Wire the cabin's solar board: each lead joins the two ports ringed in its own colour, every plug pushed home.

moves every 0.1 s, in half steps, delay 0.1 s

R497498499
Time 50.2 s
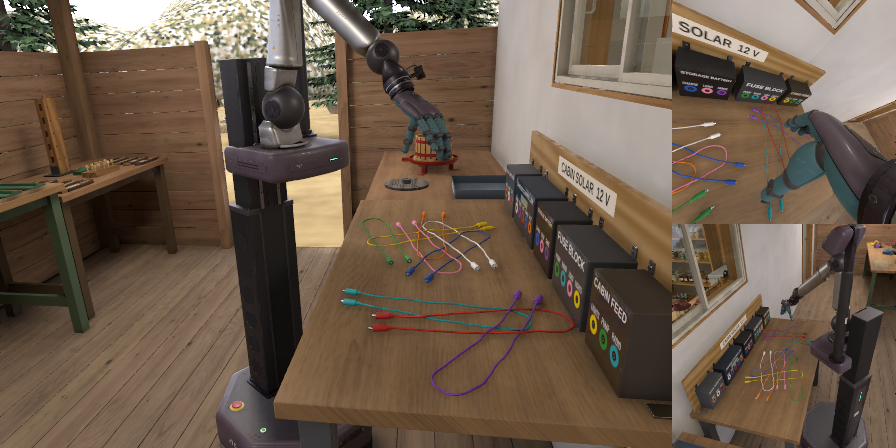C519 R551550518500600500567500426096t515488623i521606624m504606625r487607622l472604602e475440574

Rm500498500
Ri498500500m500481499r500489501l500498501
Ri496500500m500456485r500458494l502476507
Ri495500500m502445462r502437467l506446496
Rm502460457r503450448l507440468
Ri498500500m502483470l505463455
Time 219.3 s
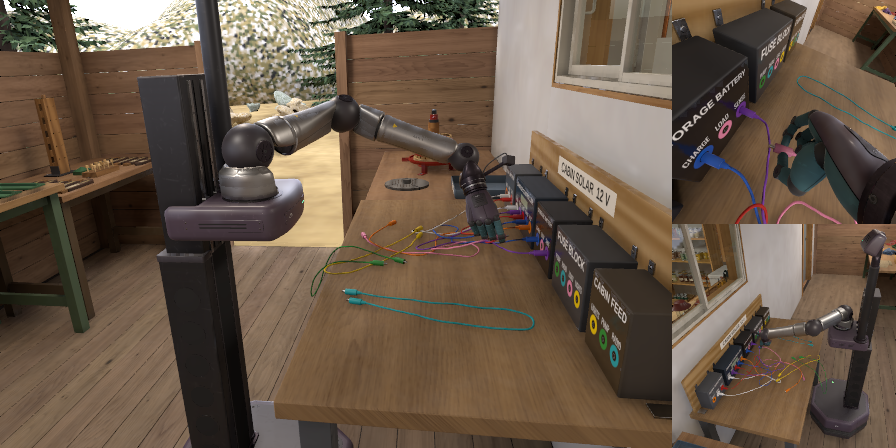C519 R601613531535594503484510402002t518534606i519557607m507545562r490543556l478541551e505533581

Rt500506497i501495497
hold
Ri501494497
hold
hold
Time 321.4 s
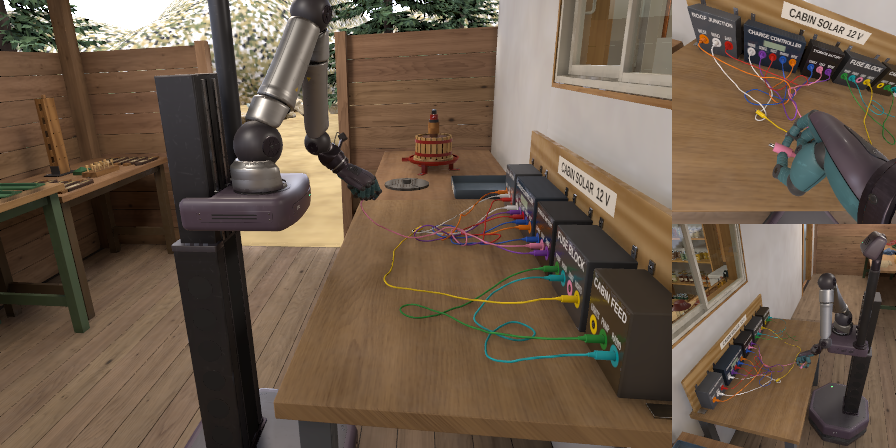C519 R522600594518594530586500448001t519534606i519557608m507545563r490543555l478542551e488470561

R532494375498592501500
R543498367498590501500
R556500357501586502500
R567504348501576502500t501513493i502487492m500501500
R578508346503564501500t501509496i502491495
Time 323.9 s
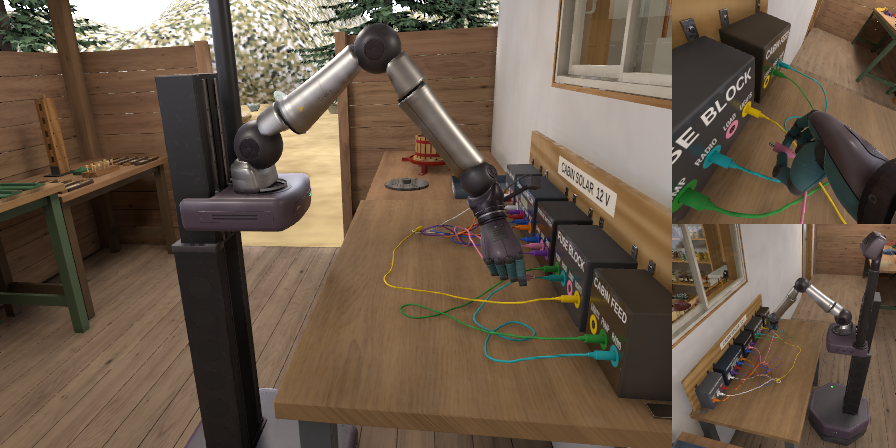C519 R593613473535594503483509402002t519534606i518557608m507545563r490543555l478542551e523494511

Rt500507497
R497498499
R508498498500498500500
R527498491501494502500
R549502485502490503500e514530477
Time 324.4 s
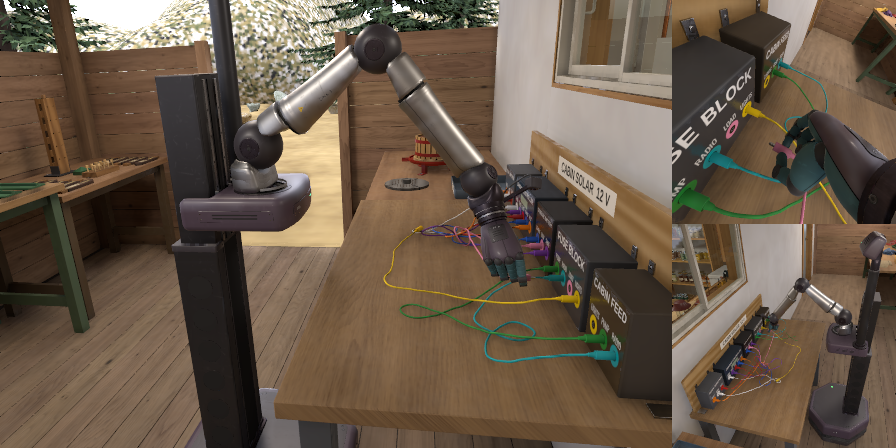C519 R594613473535594503483509402003t519534607i518557608m507545563r490543555l478542551e523494511

R568506480502488503500
R568514480500490504500t500509495i502492495
R556524485499492503500t500511494i502490494
R540526490t500513494i502489494
R525518494t501514493i503488492
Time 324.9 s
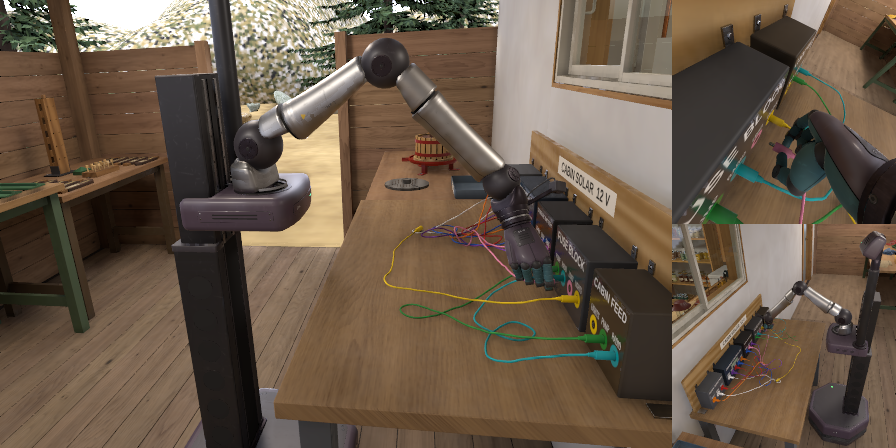C519 R606615470532595506490509401002t519534606i519557608m507545563r490543555l478542551e527503506

R517506497t501512494i503489493
R515500498502500499500t500507497i502493496
R515498498i500493496
Ri496493496
Rt503509496i500491495
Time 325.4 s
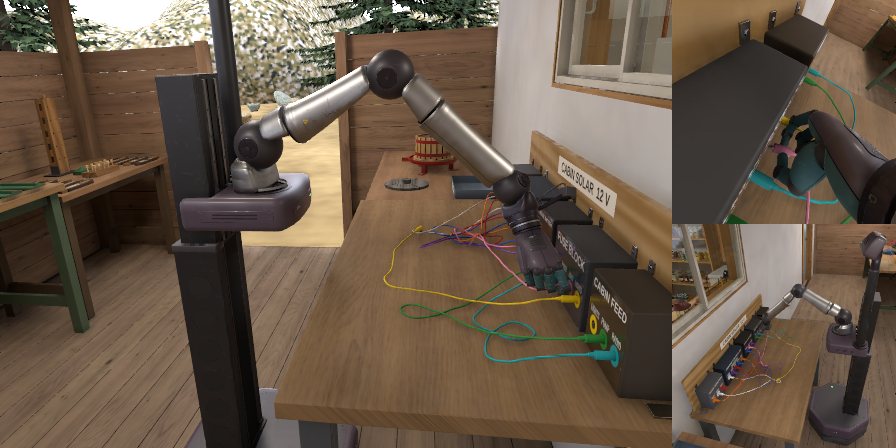C519 R610618469532595506490510401002t517534606i521557608m507545563r490543555l478542551e529507504

Rt504511495i502490495
Rt504512494i502489494
Rt504514493i502487492
Rt504516491i502486491
R500498500
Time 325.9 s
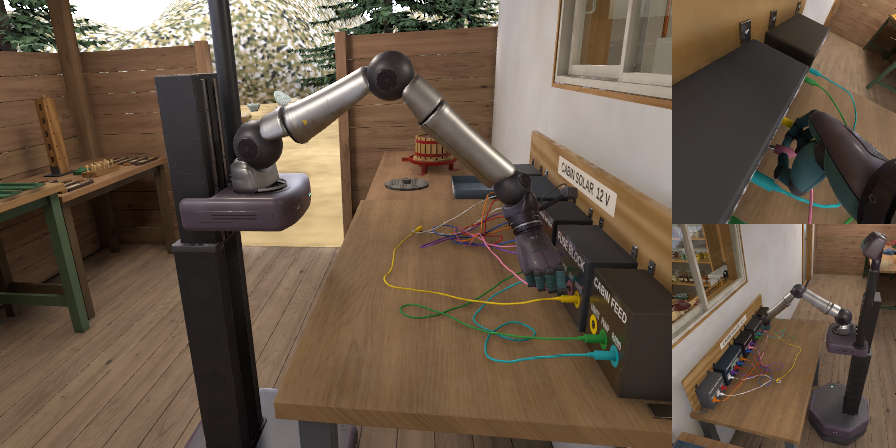C519 R610618469532594506490510401002t517534606i518557608m507545563r490543555l478542551e529508504

R497498499
R490500499t504516492
R483500499
R478502499
R474502499t502511494i502490494
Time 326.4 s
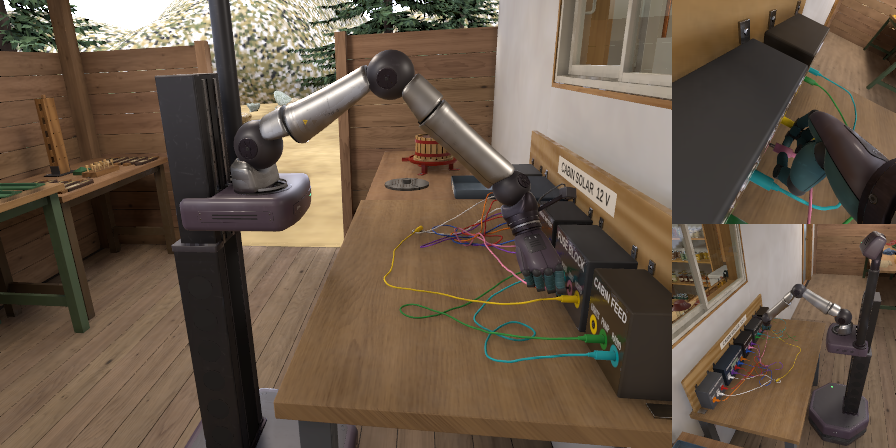C519 R610618469532594506491510401002t519534606i519557608m507545563r490543555l478542551e529507504

R473498502t501507497i501493497
R473496505
R480496505
hold
R494498501
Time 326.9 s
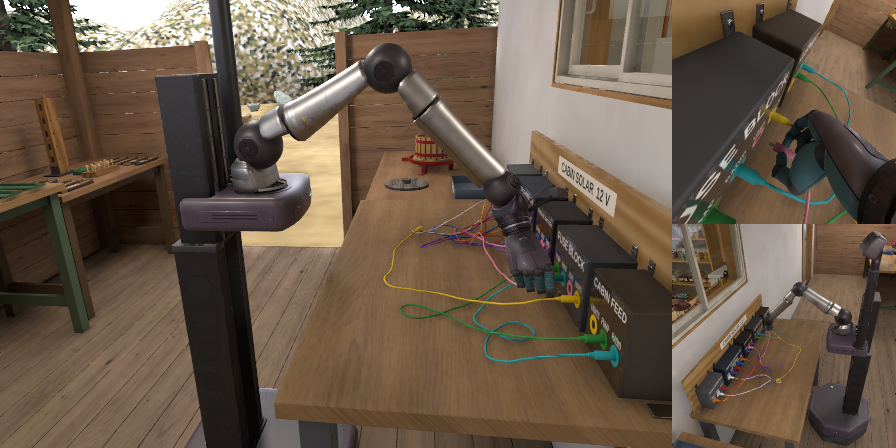C519 R605618469532594506491510401002t520534607i518557608m507545563r490543555l478542551e528504505

hold
hold
hold
R483492503500502500500
R469486507499506498500
R454480509498508497500e487464524
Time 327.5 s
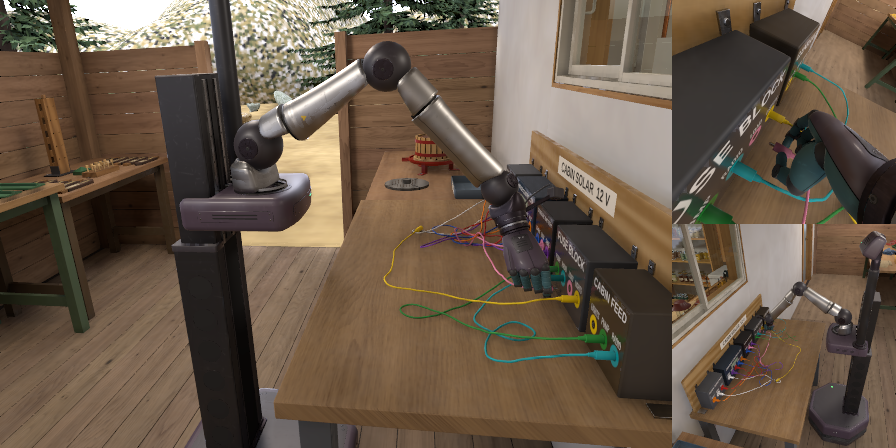C519 R603618470532594506490510401002t520534607i518557608m507545563r490543555l478542551e527503506

R446478511500510496500e484460528
R449478512500508496500e483462526
R454480509501508497500e483468522
R466486506e488478514
Re493488509
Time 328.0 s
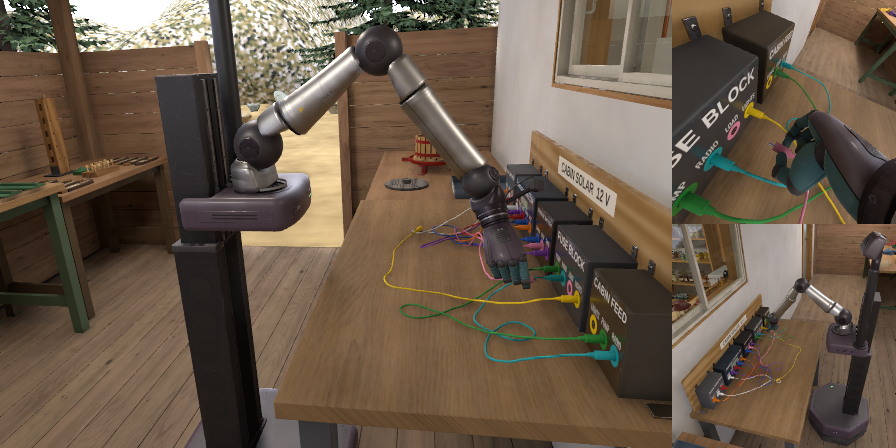C519 R594614472535594504484510402002t520534607i518557608m507545563r490543555l478542551e524495511

R491494501500502500500
R496498500
hold
hold
R520498495499496503500t499507497
R542500489500492504500
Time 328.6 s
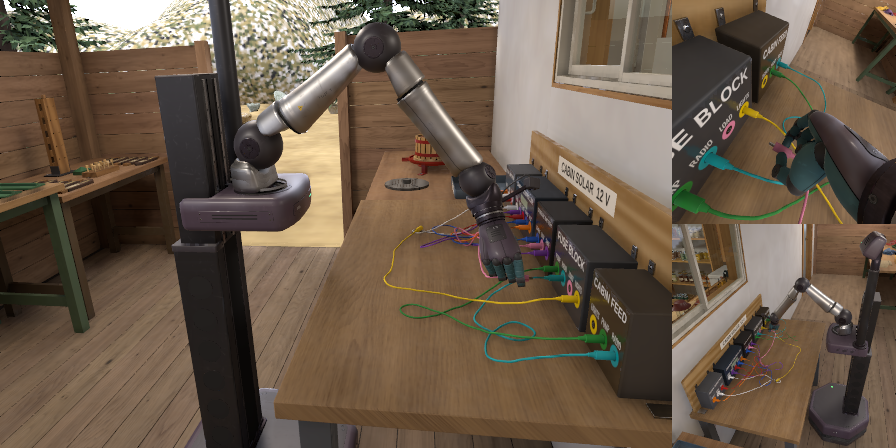C519 R592613472535594503483510402002t520534607i518557608m507545563r490543555l478542551e523494512

R565502484501488506500
R573508482501486509500
R566518486
R552526490500494504500t500508496i502492495
R534522494
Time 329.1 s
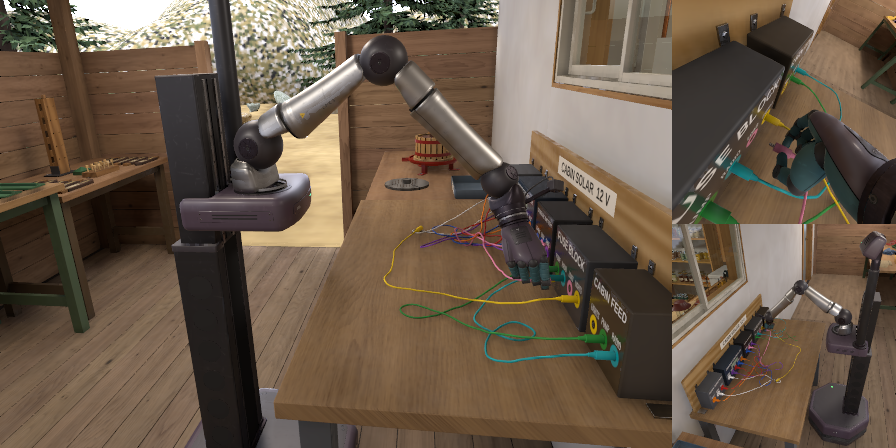C519 R604615470530595506490509401002t519534607i518557608m507545563r490543555l478542551e526501506

R521512497500498500500t500507496
R517504497
R515500498
R511498498i501493496
hold
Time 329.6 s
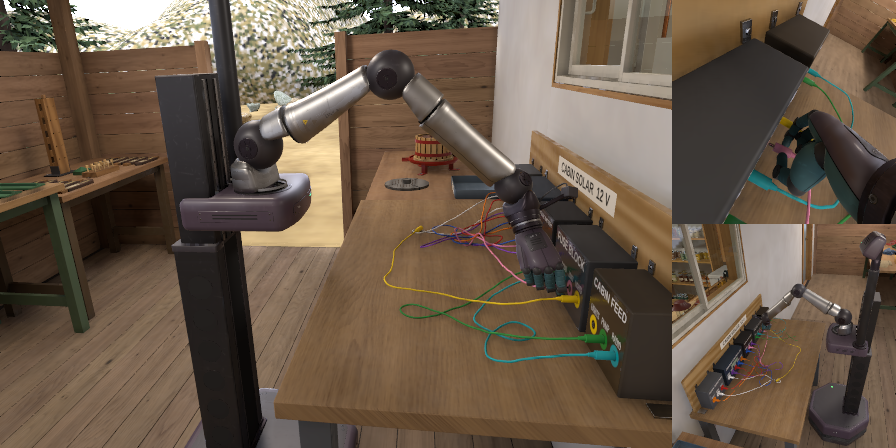C519 R610618469529595506491509401002t519534606i519557608m507545563r490543555l478542551e529508504

R503498501t500508497i501492496
Rt501510496i501490495
Rt501511495i502489494
Rt501513494i502488493
R504498502t502520489i503481487m500499501r499499501l500500501
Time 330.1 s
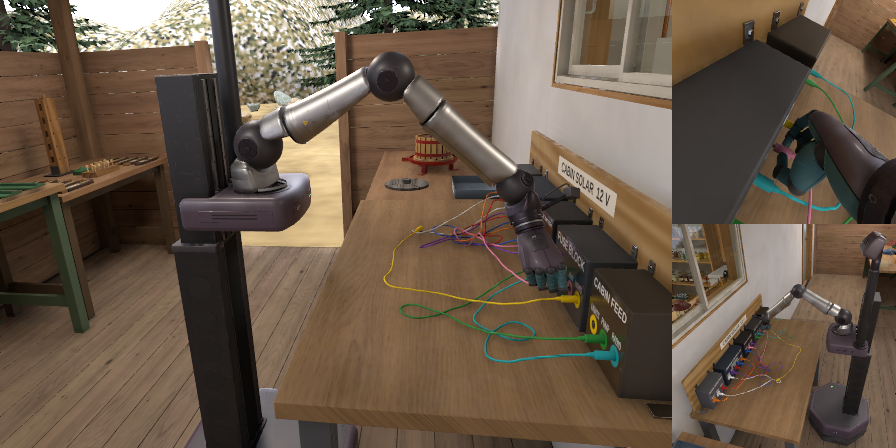C519 R610618468529595506491509401002t518534606i520557608m507545563r490543555l478542551e529508504

R510496505t503526482i500475478
R516494507i501475477
R520496506t506526482i505474478
R524494509i506474479m500501499r500501499l501500499
R522494510
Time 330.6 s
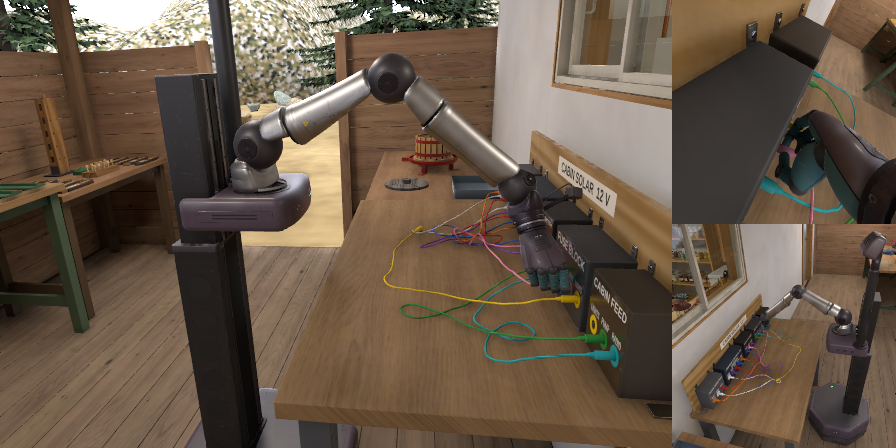C519 R612618468529595506490509401000t516536606i519557608m507544563r489542556l478542551e530509504

R521494511
hold
hold
hold
R505496504t503513493i503485491
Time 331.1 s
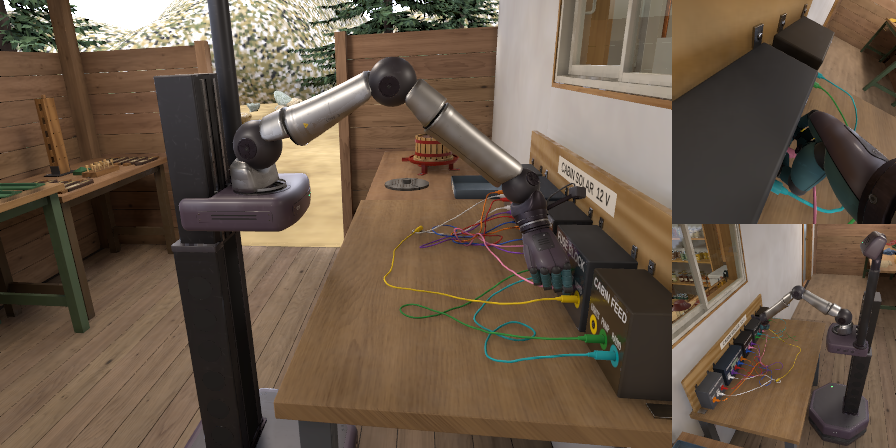C519 R613618469529596506490509401000t517536605i518558608m507545562r490543556l478542551e530511504

R498498501t500499500i500499500
R497498499t500498500i500502500
Rt500496500i499503500
Rt500496501i499503499
R494496501t500497500i500502499
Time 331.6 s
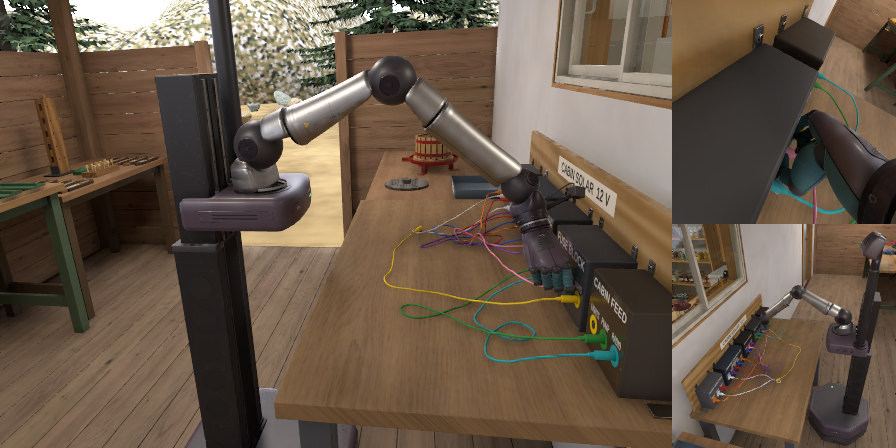C519 R613618469530595506491510401004t517534606i518561609m507545562r490543556l478542551e530510504

R483480503t500499500
R469462511500498500500t500500499
R452454541499492498500t500501500i500501500m500499502r500499502l500499501
R439460577499484498500t501500501m500498506r500498504l500499503e469420549
R433476613497476499500m500498507r500497505l501498506
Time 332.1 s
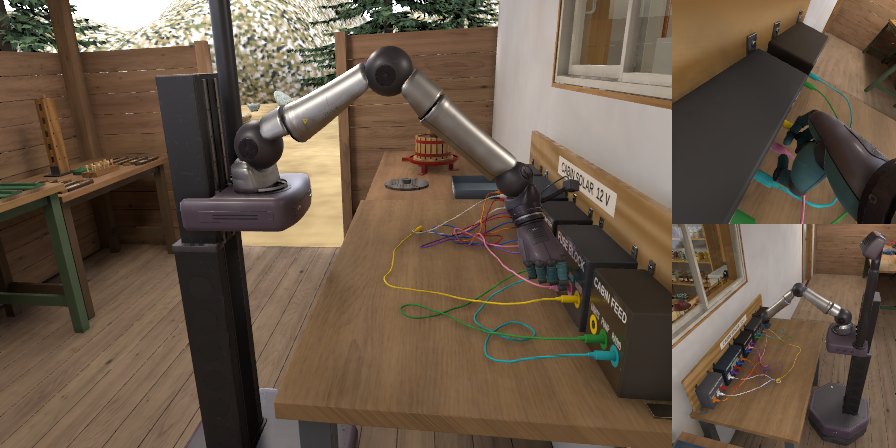C519 R609613471530595507492509401007t517532605i518563608m507545563r490543556l478541551e527504505

R433490636497472499500m500499507r500499506
R434500647497468499500t500499500i500499500m500500506l500499502
R435506651497466499500r500501503l500500502
R433506652496466498500r500500502
R433506652498466497500r500500502e478468595
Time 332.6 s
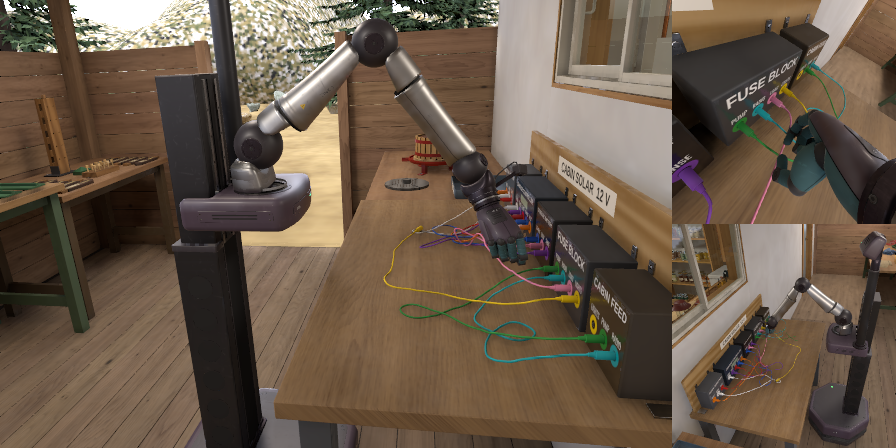C519 R597611498529595511512507401007t517531606i518563608m507543573r490541563l478539557e522490521

R433506652498466497500l500500502e477474593
R435506651499466498500r500499501e475480587
R434506650499466498500l501500501e475484578
R435506651498466497500
R433506652498466497500
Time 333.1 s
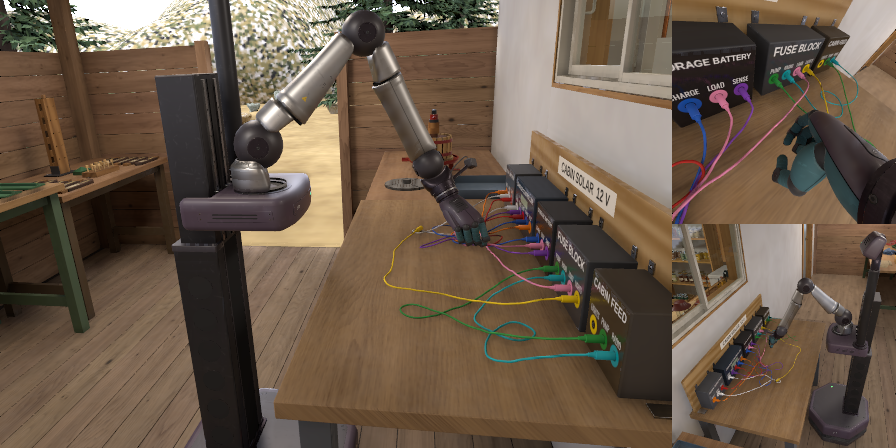C519 R584612530528595516536505407007t517531606i518563608m507543574r490540566l478539559e517484540

R433506652498466497500
R435504651498466497500
R435504651500466496500
R435506651501466497500
R435508649501466497500
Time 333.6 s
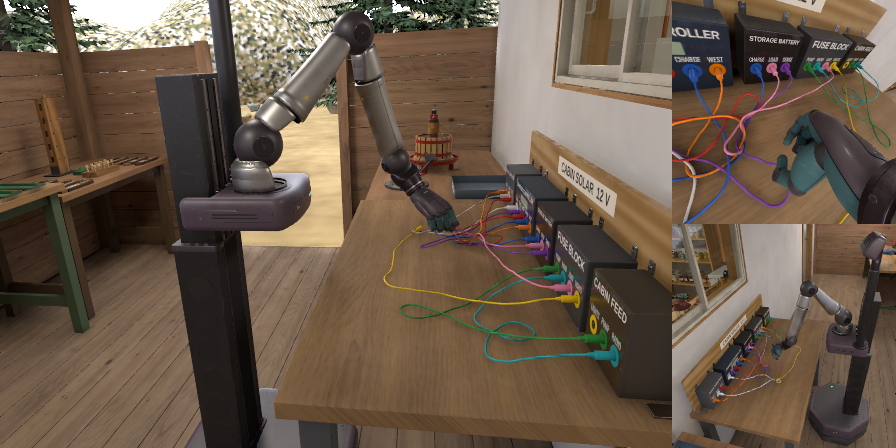C519 R570614562526594520557502418007t517531606i518563608m507543574r490540566l479539559e512484554

R438514645498466497500
R440524634500470496500
R454542602501478497500
R470552567502484499500
R485542533
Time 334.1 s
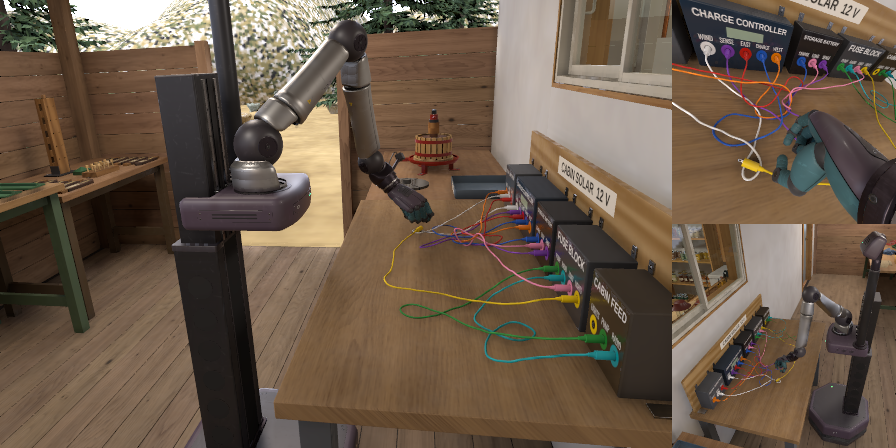C519 R559618591523594525574500433007t517531606i518563608m507543574r490540566l479539559e510488567

hold
hold
hold
hold
R511504514500502500500t500498500i500502500
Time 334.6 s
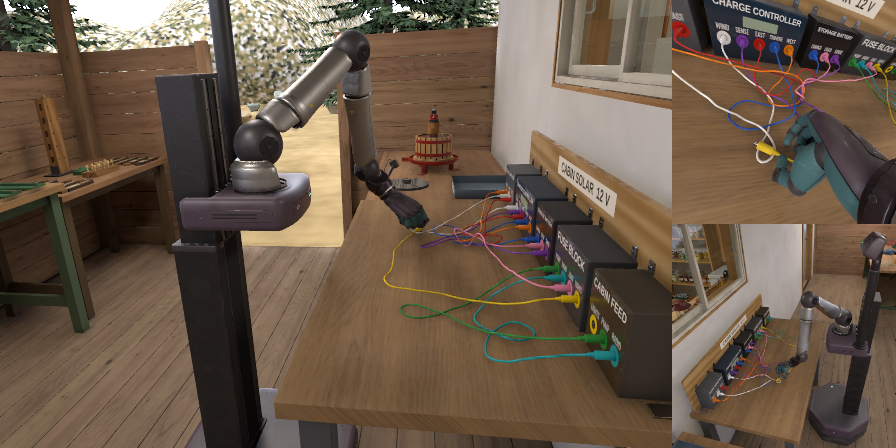C519 R557623596522594527577500436007t517531606i518563608m507543574r490540566l479539559e512493571

R523512531500504500500
R528520539500506500500t500499500
R523526535
R510526517
R500522500
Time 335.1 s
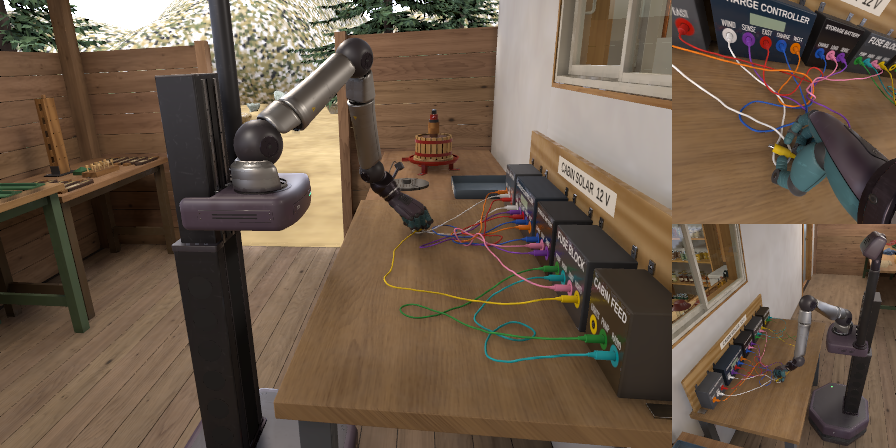C519 R561627601522594526575500434010t517529606i518565608m507543574r490540566l479539559e513497573

R493514492
hold
hold
R499500498
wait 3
Rt500505501i500495500
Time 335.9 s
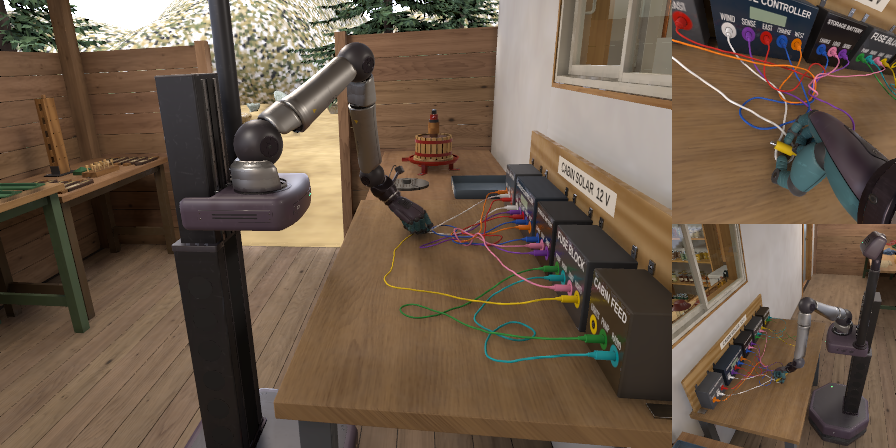C519 R561629601522594526575500434010t518529606i518565608m507543574r490540566l479539559e515500574

Rt500505500
Ri501495500
Ri501495500
Ri501495500
Rt500500499i500497498
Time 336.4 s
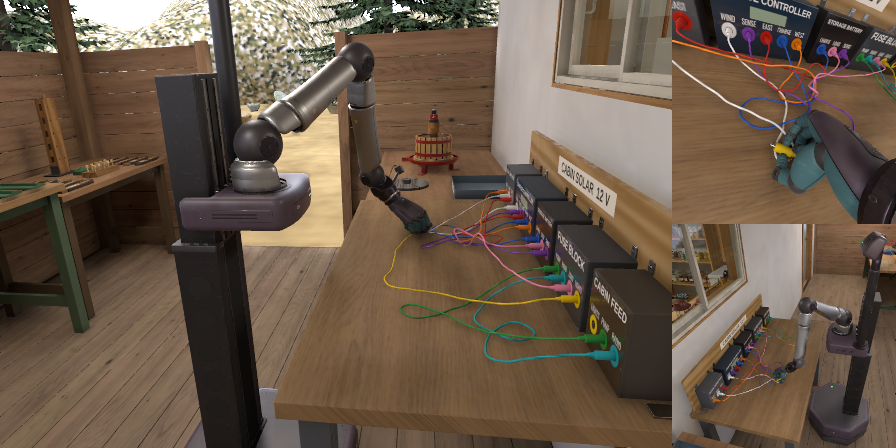C519 R561629601522594526575500434004t518533606i518560608m507543574r490540566l479539559e515500574

Rt500508496i501491495m500500498r500501498l500500498
Rt501514493i502486491m500500497r500500497
R497486499t501516492i503485491m500500497r500500497l501500497
R498460497m500500497r500500497
R498430489499502498500m500500497r500500497l501500498
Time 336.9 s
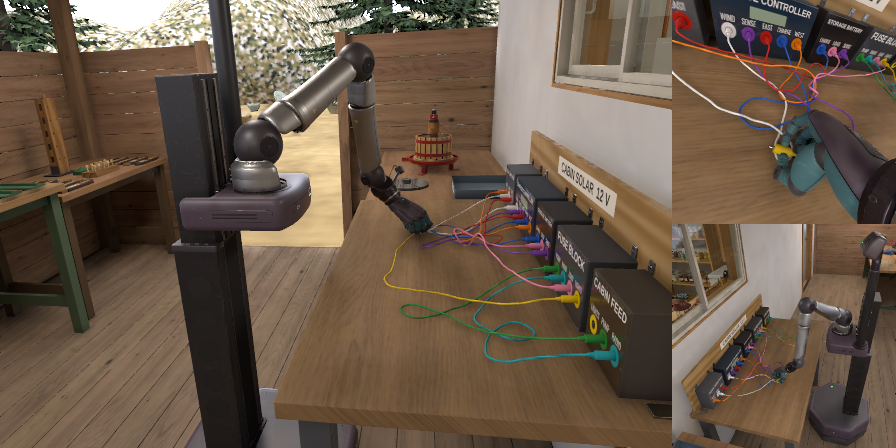C519 R561629601522594526575500434001t517534606i521556607m507543571r490540563l479539557e514500574

R501406474499506498500t503515492m500500497r500500497l500500498
R505398446500510500500m500500497r500500497l500500498
R509400410500516500500e459416431
R512410381500520500500m500500497r500501497l500501498
R513418359500524500500
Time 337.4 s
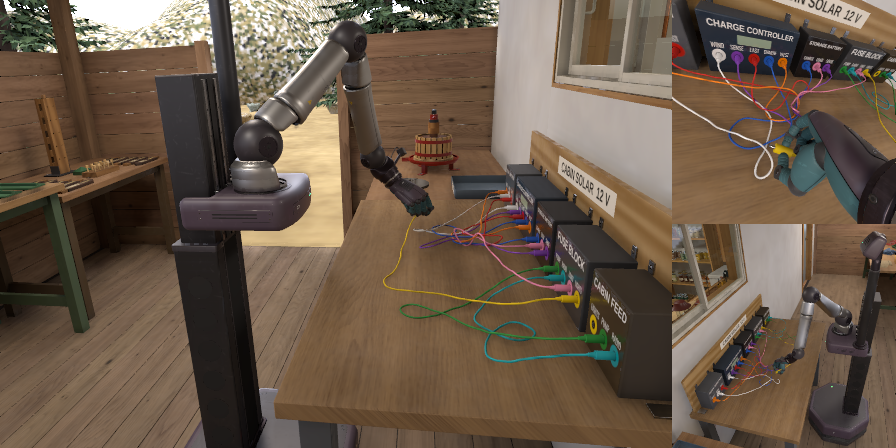C519 R562612594524594524571500430001t517534606i519556607m507543566r490540559l479540554e509486565

R514422349500528500500
R515422346500528500500m500501498r500501499l500501499
R517426345500528500500
R516430344500528500500
R516436341500528500500r499501499l500501499
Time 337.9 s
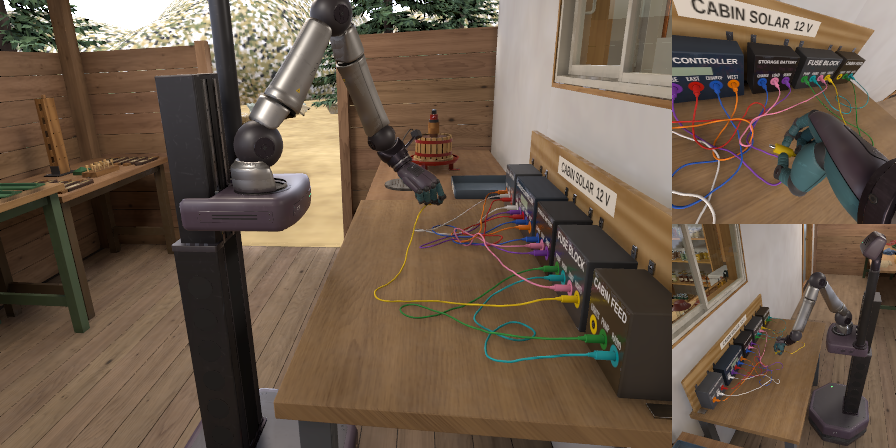C519 R565596564528594520557500418001t517534606i519556607m507544563r490541557l478541552e499471548

R517444338500530500500
R518456335500530500500
R517468334500530500500
R517480331500530500500
R516494329500530500500
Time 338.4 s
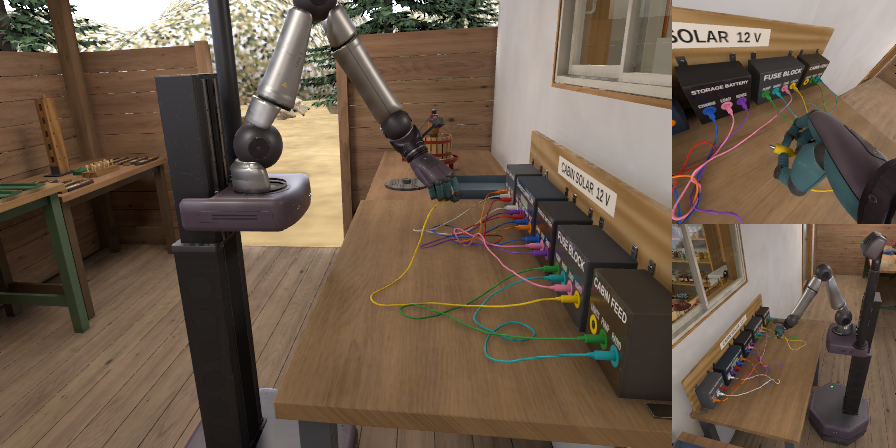C519 R569585530531594514539500408001t517534606i519556607m507544563r490542556l478542551e491465535

R518506328499532498500e532514467
R517520331497532499500e546524468
R518532335497530499500e558534465
R516546336500530500500e569544459
R515554339500528500500
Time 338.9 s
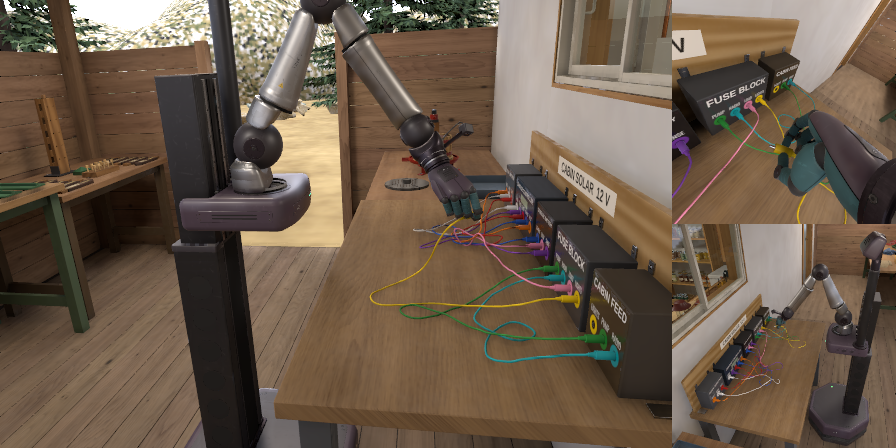C519 R573587495534594506518500402001t517534606i519556607m507544563r490542556l478542551e497468527

R516560341500528500500
R517564343499528498500
R516566344499528498500
R519568349499528498500
R525566355500526500500
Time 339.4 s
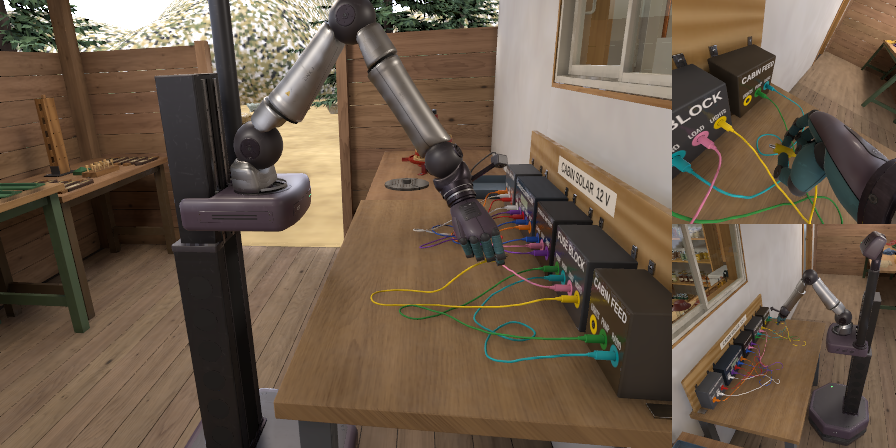C519 R577600462534594500498500400001t517534606i519556607m507544563r490542556l478542551e512480515

R533562377500522500500
R541552410500516500500
R540538446499510498500
R527520475
R513508490
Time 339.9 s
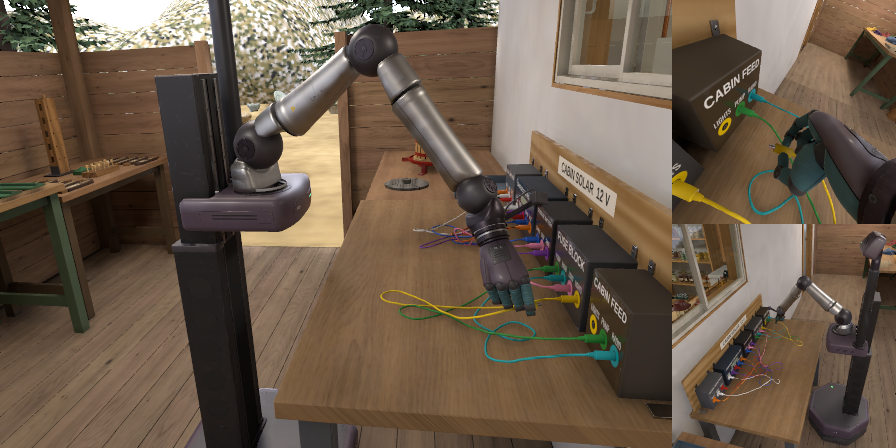C519 R584612438533594495484501401001t517534606i519556607m507544563r490542556l478542551e521496499

R503500498
hold
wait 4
R499498503
hold
hold
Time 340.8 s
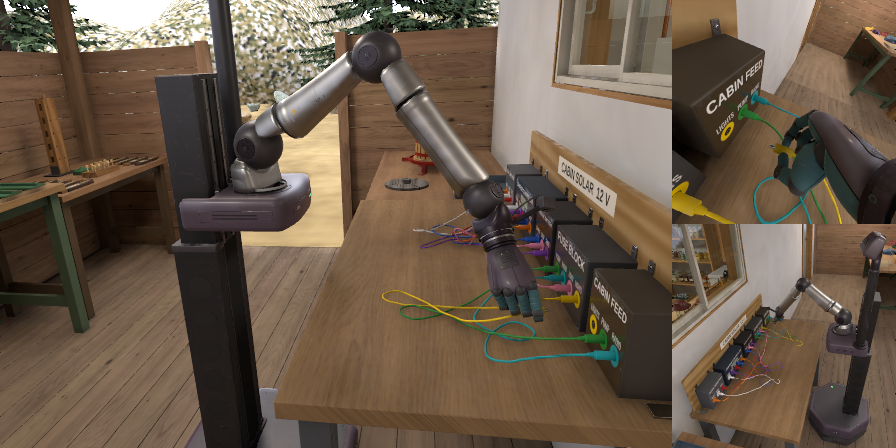C519 R586613437534594494483500401001t517534606i519556607m507544563r490542556l478542551e522498498

hold
R521498497499504503500
R544500492501508506500
R567504488501514509500
R577508484503514510500
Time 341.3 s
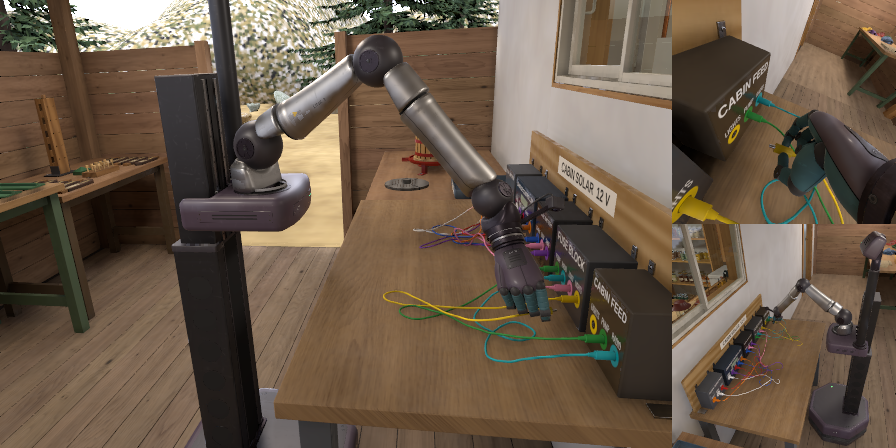C519 R590613436532594493480500402001t517534606i519556607m507544563r490542556l478542551e522500497

R567518488502512508500
R550526491e529572490
R532524495
R522514498
R518504499
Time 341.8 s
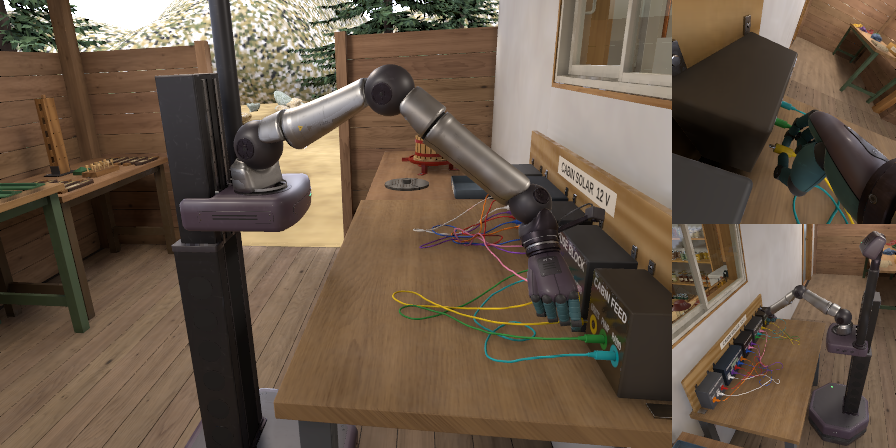C519 R602617434527596493474500403001t517534606i519556607m507544563r490542556l478542551e527514493

R516500500
R512498500
hold
hold
hold
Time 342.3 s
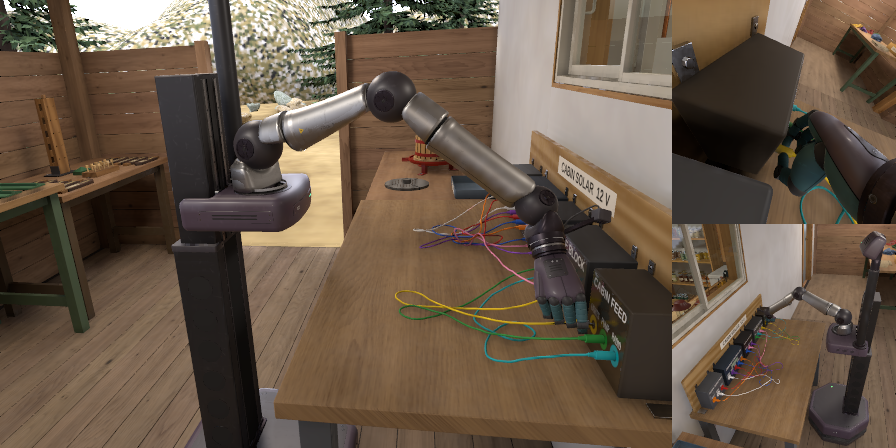C519 R604618433527596493474500403001t517534606i519556608m507544563r490542556l478542551e528518492

R508496502t502518490i503483489r500501500
R515496505t503525483i505477482
R523496507i505476481
R528494509t505526482i506475480
R530494510
R528492511
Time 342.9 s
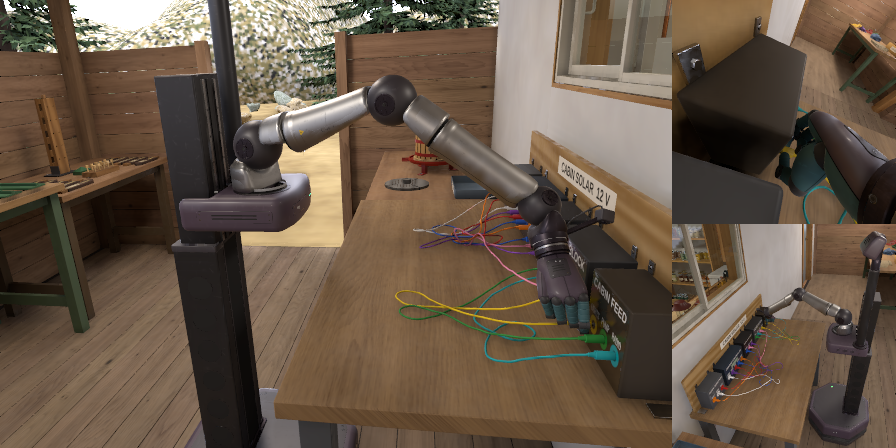C519 R606618433527596492473500404000t516536605i518557608m507544563r490543556l478542551e529520492

R522494513
hold
hold
hold
R508496505t503513493i503485492
R498498501t500499500i500499500
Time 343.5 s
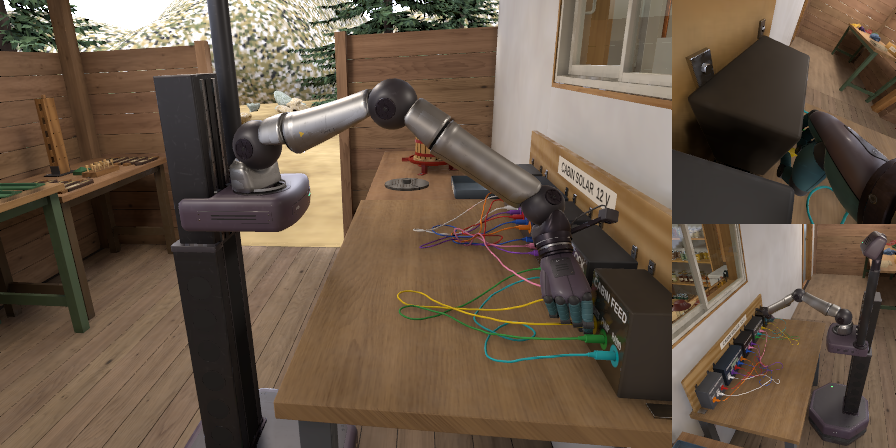C519 R607618433527596492473500404000t514537605i518559608m507544563r490543556l478542551e529521492

R496498500t500498500i500501500
R497500502t501495501i500503499
Rt501495500i500502499
R495496503t500497500
R481476504i500501500
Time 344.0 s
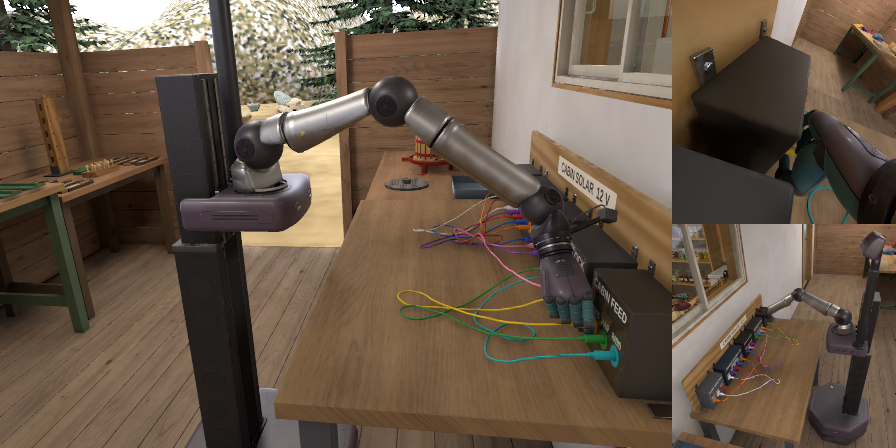C519 R607618434528596493474500403007t515532605i518563608m507544563r490543556l478542551e529520492

R466456509
R439436527
R415426549t501500500m500499504r500499504l500498503e460380538
R393424574t502499501m500499506l500499503e450366556
R383428593m500500506r500498507l500499503e441368568
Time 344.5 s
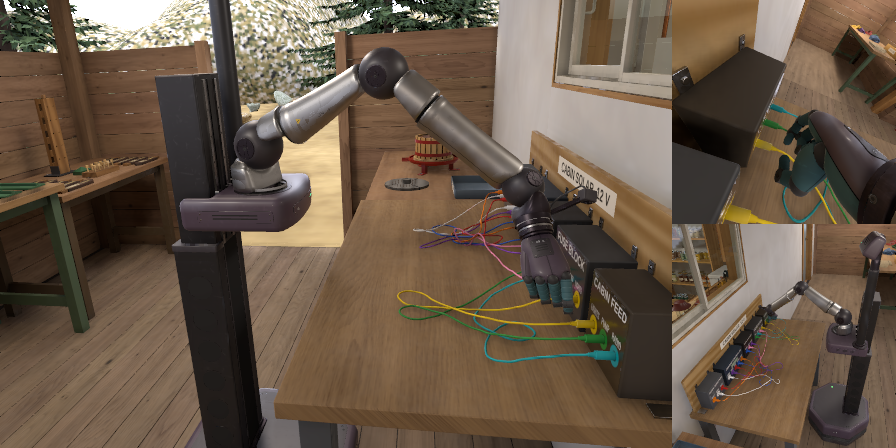C519 R597608439528596492474500403007t515532605i518564608m507544565r490542558l478541552e525506495

R390438613500492500500t502499501m500500506l501498504e438380575
R404448632500484500500m500500505r500501503e438396579
R428460648500474500500i500499500r500500502l501499503e443414581
R450470661500468500500m499500502r500500502e450432579
R470482667500462500500l500500502e459450576
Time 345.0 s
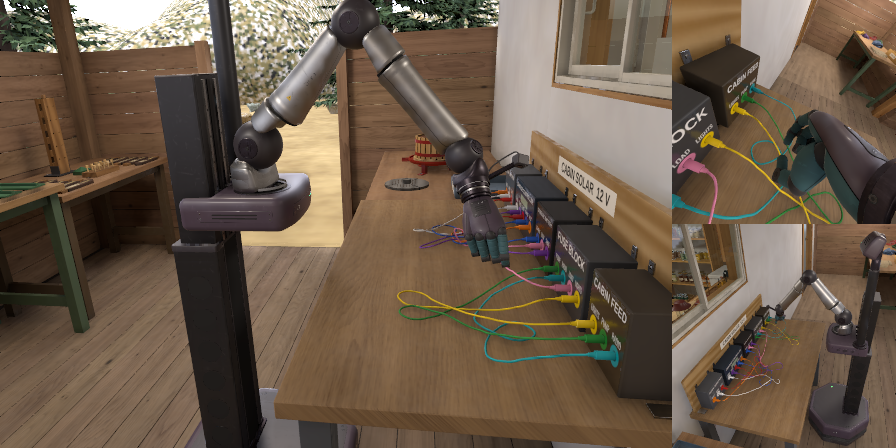C519 R578596464529595495484500401008t517531606i518563608m507543573r490541564l479539557e512482510

R484488671502458499500m500500501r500499501e467462569
R495494671502454499500e475472564
R503498671502452499500e481480558
R508500673502452499500l501500501
R508502673502452499500
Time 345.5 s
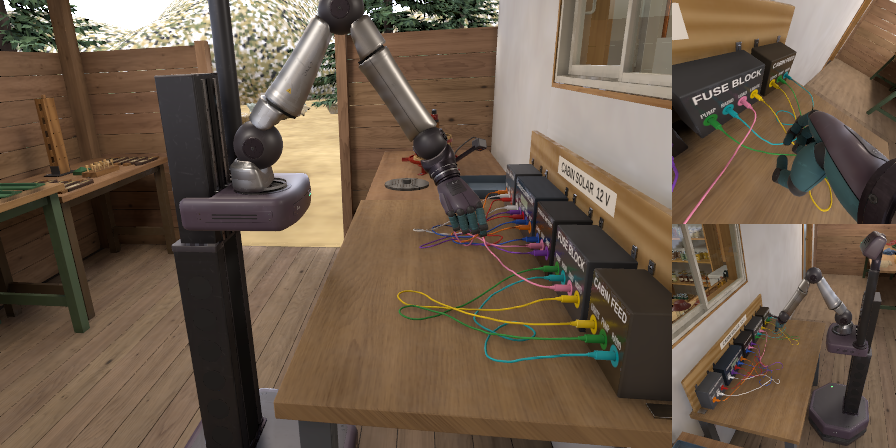C519 R577594500530595504514500401007t517531607i518563608m506543574r490540566l478539559e506473525

R510500671501452497500
R510500671501452497500
R511500670501452497500
R511502670502452499500
R511502670503452498500
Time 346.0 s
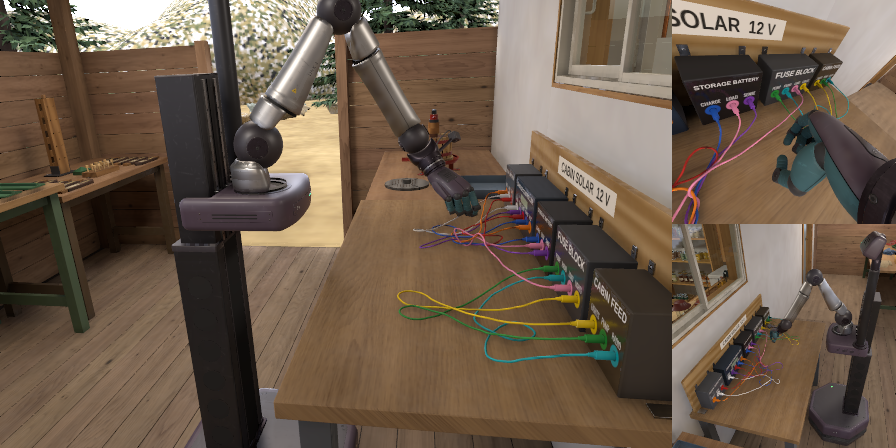C519 R579595536528595514547499412007t517531607i518563608m506543574r490540566l479539560e504473535

R509500670503452498500
R509500670503450498500
R511500670503450498500
R510500669503452498500
R511500662502454499500e519528547
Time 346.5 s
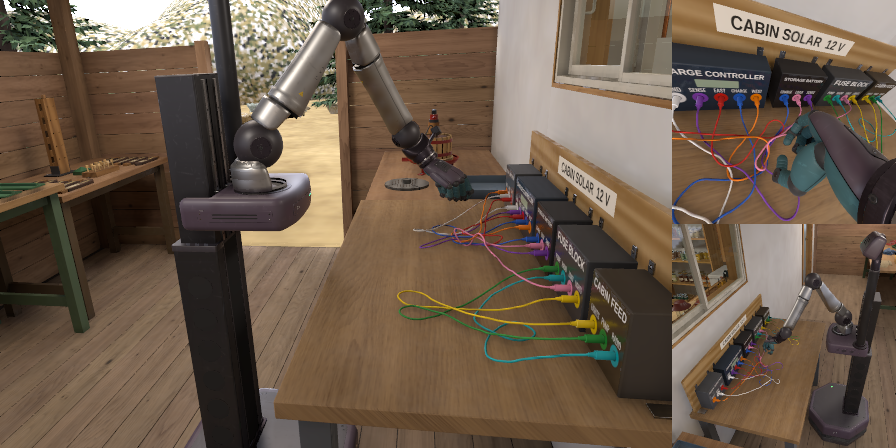C519 R582596572522594525574500433007t517531607i518563608m506543574r490540566l479539560e507476543

R509500639502460499500
R507498608502470499500
R502498566502480499500
R501498532
hold
